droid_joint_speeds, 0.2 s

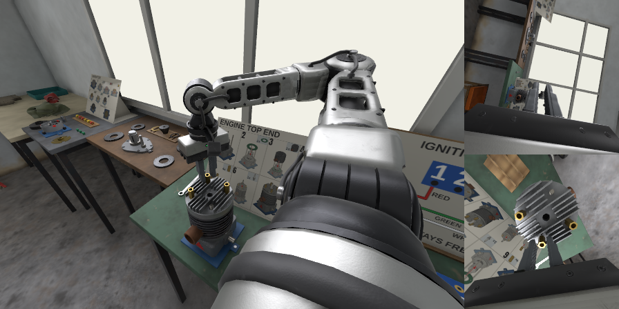R joints -8 102 8 125 -80 83 -119, 322 -359 211, 1 0 -100, 42 91 0, 21. L joints 14 46 -2 84 -47 72 9, 480 269 219, 36 -93 0, 0 0 100, 13. Torso joints 485. Base. Head -60 34. Camera 84 -77 526, 41 -72 -57, -87 -50 0

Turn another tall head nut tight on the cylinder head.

[0.06, -0.10, -0.01, 0.02, -0.05, 0.07, -1.02, 0.81, 0.00, 0.00, 0.00, 0.01, 0.00, 0.00, 0.00, 0.89, 0.000, 0.000, 0.000, 0.00, 0.00, 0.00]
